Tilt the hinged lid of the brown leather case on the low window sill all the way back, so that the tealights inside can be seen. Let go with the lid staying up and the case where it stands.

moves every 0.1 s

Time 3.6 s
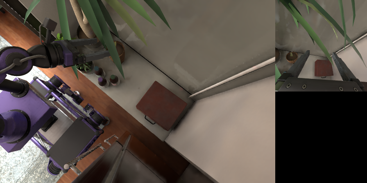C580 R474628312571557541567465434080e367564229

hold
hold
R501499499501500499500
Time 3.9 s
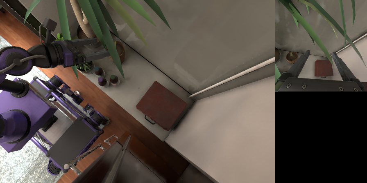C580 R474628312571557541567465434080e367564229

R503497497504499498500
R504496496506498498500e501502490
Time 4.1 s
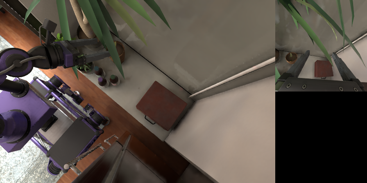C580 R474628312571556542566465434080e366564229

R503496495508497498500e502503486
R500497495510495498500e499503485
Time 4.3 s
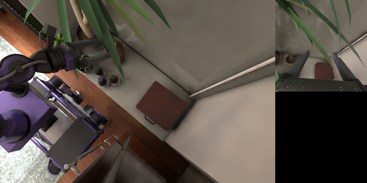C580 R475627310571551548567468433080e367565226

R495498494511493499500
R488502495511491502500e496504482
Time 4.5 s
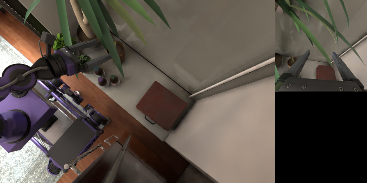C580 R475627309569546555570473434080e366565223

R480506496511489504500e497505479
R473511495510487507500e495506479
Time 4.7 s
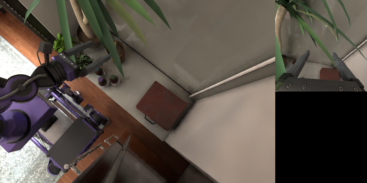C580 R472627309565544562574478437080e365566218

R466516494508486510500e493506481
R460521492505486513500e493506482
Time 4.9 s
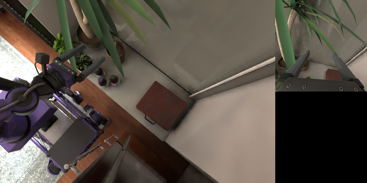C580 R463631307554543573583490445080e364568214

R456524490503486515500e492505483
R455525488501487516500e492505486
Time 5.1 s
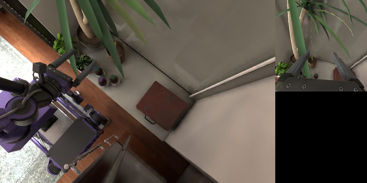C580 R454636305541546579589500454080e362569210

R457524486500488515500e492505488
R462521486498490514500e493504490
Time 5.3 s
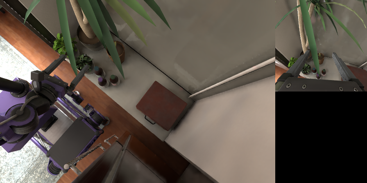C580 R446640303532548582591508460080e360570207

R469518488497493512500e494503493
R477513491498495509500e496502496
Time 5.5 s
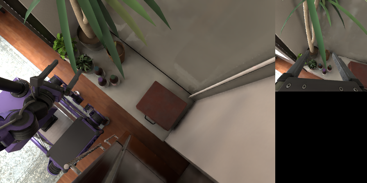C580 R437645300520553583592519466080e359571205

R487508494499497505500e498501499
R496503498e500500501
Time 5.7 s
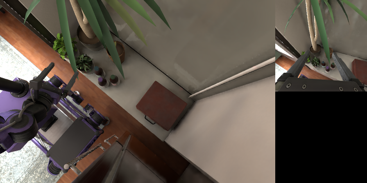C580 R434647298515554583592523468080e358572204

R499501500499499500500e500499501
hold
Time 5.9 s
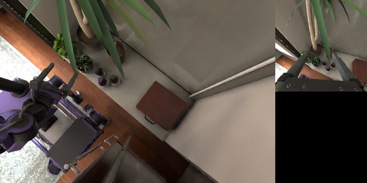C580 R433647298515554583592522469080e358572204

hold
hold
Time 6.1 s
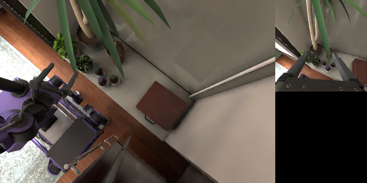C580 R433647298515554583592522469080e358571204

R501500499
R503501496499501500500
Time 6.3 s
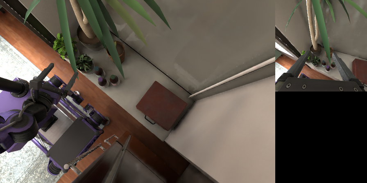C580 R433647298515554583592522469080e358571204

R505503491499502499500
R507505486498502498500e494499503
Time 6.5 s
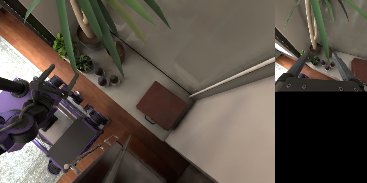C580 R434647297516555582592522468080e357571204

R509507481497502497500e492497506
R510508477496503496500e491496508
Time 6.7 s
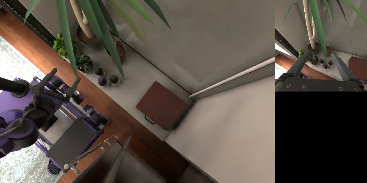C580 R436649293518556581592519466080e356571206

R511510471495504496500e489496508
R511512466494504496500e489496510
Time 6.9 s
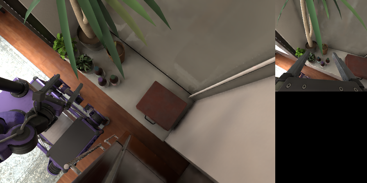C580 R438651286522558578592515463080e354570207

R511513462493504497500e489496512
R510514457493505497500e488495514
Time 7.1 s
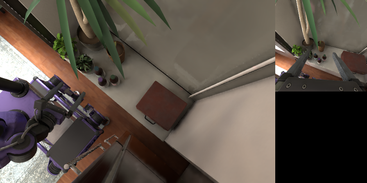C580 R441653278526562574591511459080e351569210

R508515452492505496500e488495516
R504516448491505497500e489495517
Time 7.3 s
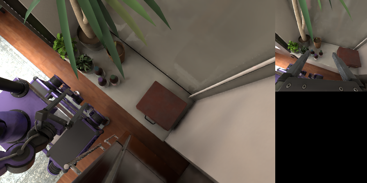C580 R442657268531565570589506455080e349568213

R500516446491506498500e490495518
R496517444491506498500e492494519
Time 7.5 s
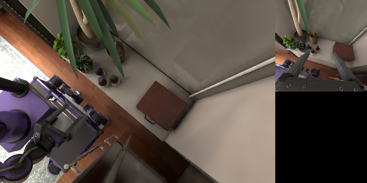C580 R442660256535568564587502451080e347567216

R491517442490506499500e494494520
R486517441490506500500e496495520
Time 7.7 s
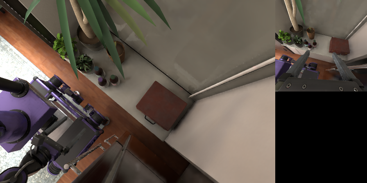C580 R440663244538572558585497448080e345566220

R481517442491506501500e499496520
R475517444492505502500e501496519
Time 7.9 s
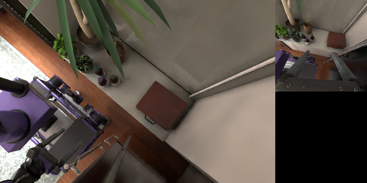C580 R436667232540576552583494444080e345565224

R470516446492505502500e503496518
R465515450492505503500e505496518
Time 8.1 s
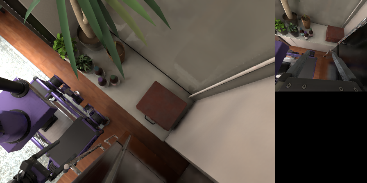C580 R431669223541578547581492442080e345565228

R461515454493505504500e507496516
R458514459494505504500e508497513
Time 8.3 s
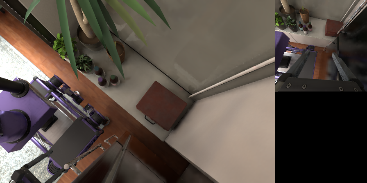C580 R421673210541582540578491439080e346564231

R455513464496505504500e509497511
R454511469496505505500e510498509
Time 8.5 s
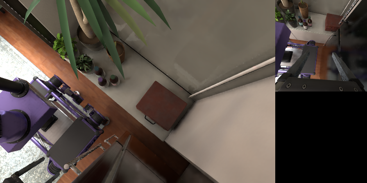C580 R411676203541584536576491436080e348563234

R454510475497505505500e510498507
R454509481498504505500e511499505
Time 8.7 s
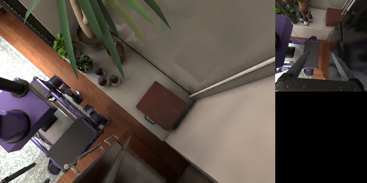C580 R401678197539586533574492433080e350563235

R456508485499504504500e510500503
R459507489499504504500e510500501
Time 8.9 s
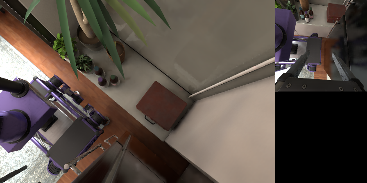C580 R391679194538587531572493431080e352563236

R462505494501503504500e510499500
R472501503505503504500e511500498
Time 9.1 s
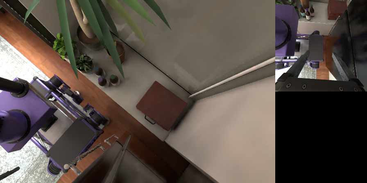C580 R385680193537588530571494429080e354563236

R492494515511504504500e514501498
R509489523516503504500
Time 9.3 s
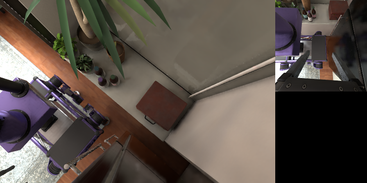C580 R380679196536586536568502427080e356563236

R515487525517503505500
R515488522515502505500
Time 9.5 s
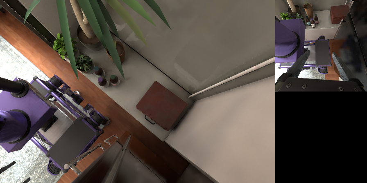C580 R384677201534582546567513427080e359563235

R511490517511501503500
R508493511508501502500
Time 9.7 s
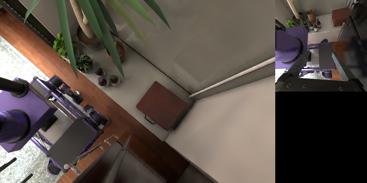C580 R386675204532579551566520427080e361563234

R504495507505500501500
hold
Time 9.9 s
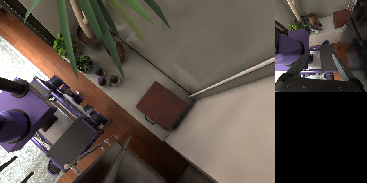C580 R387674206532577555565524428080e362563234

hold
hold
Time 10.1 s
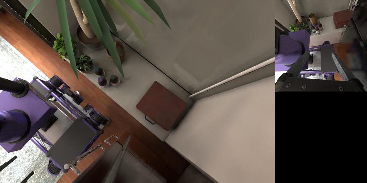C580 R387673206532577556565525429080e363563234

R506510502502499501460
R514521505503498502460
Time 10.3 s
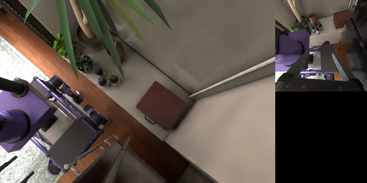C580 R388675207531576557566526429078e367563232

R523532509505497504460e563516479
R526537513505497504460e567523477
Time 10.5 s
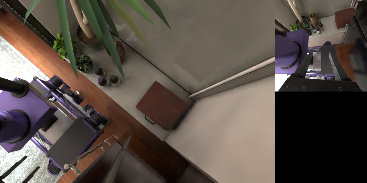C580 R393681208528575560566530432049e380566227

R529540515505497504460e561526480
R528539518504498504460e550526485
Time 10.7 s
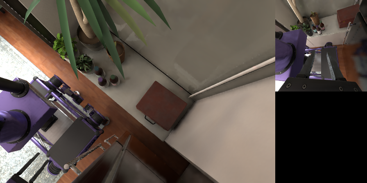C580 R399690212524573564567535435040e393572222

R529539521502498504500e542525492
R529538523501499503500e537524497
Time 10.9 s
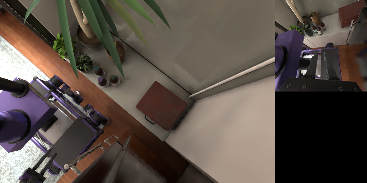C580 R405698216520572566567539437013e403578220

R528536526500500502500e533523501
R528535528500501502500e530521505
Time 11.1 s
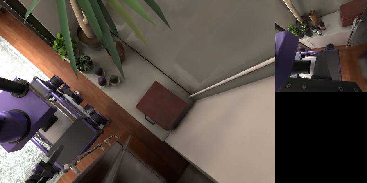C580 R411707221518572567566541437000e411583220

R527533530499502502500e527519509
R527533531498503502500
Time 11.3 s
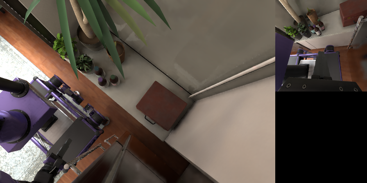C580 R417714227517573566565542437000e417588222

R527531533497504501500
R528530534496504501500
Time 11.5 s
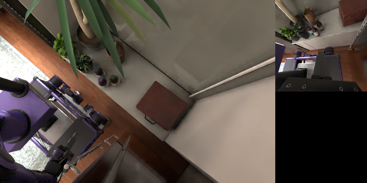C580 R423721234518574565563542434000e422592224

R528529534495504500500e519515523
R528529534495505500500e518516525
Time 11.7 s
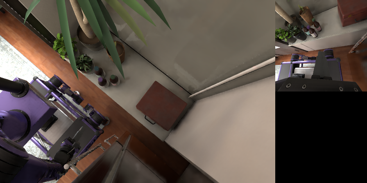C580 R429727242519576562561540431000e426595229

R529528534495506499500e516516526
R530528534494507498500e515516528
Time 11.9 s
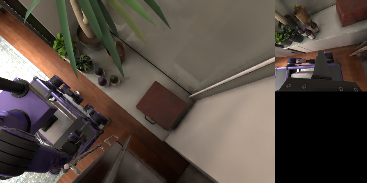C580 R436734249521578558558538428000e430599234

R531528533493507497500e514516531
R533527531493508496500e512518534
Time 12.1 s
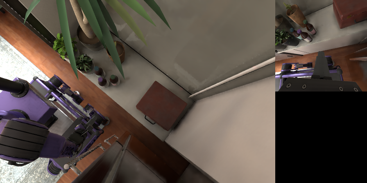C580 R440739254524580554555535424000e433603241

R536527529493509495500
R539527526493509494500
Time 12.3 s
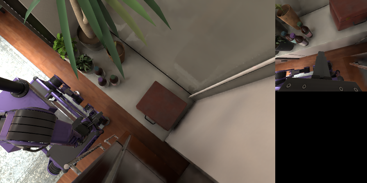C580 R448745260529582549552529420000e436607248

R543527520493509492500e508526547
R545526514492510490500e504531555
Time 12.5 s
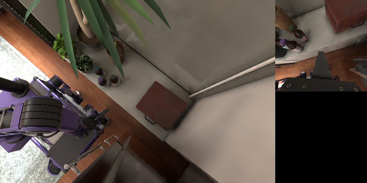C580 R459752266538583541547521414000e438613257

R548525507493510488500e501537558
R550523499494509487500e498542555
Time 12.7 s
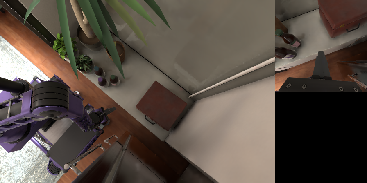C580 R466757268544583535543515411000e439620269

R546519493495507487500e499539538
R539514489497506488500e499535526
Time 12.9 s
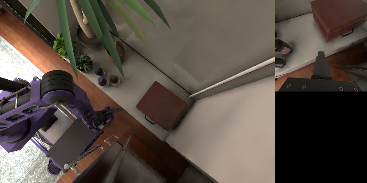C580 R478762266555579527538506408000e439629278

R530509488498504491500e498529520
R521505491499503493500
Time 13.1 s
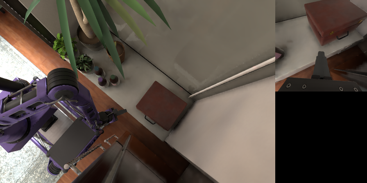C580 R485765264561575525535502406000e438635282

R512502495
hold
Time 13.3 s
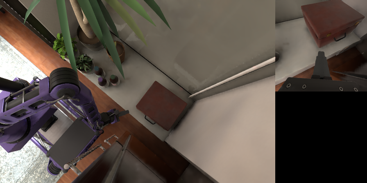C580 R487766263564573524534501406000e439638282

R501499499
hold
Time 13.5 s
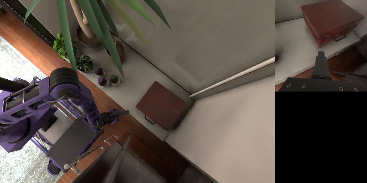C580 R487765262564573523534500406000e439638282

hold
hold
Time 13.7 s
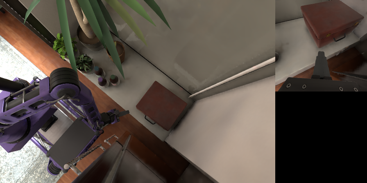C580 R487765262564573523534500406000e439638282

R515503499500500498500
R530506498501500496500
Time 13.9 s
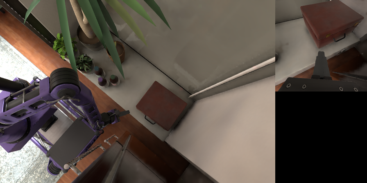C580 R490766262565572523534500406000e439639282

R539507497502500495500
R540506497502500495500
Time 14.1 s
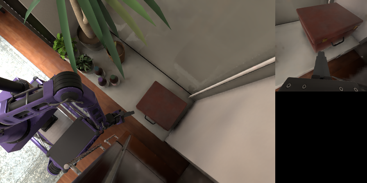C580 R496767262567571524534500406000e441642279

R530502500501500496500
R518498503
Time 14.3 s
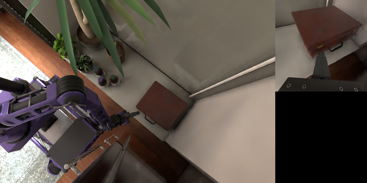C580 R505768261569567525534500406000e442645277

R508495503
R503494502
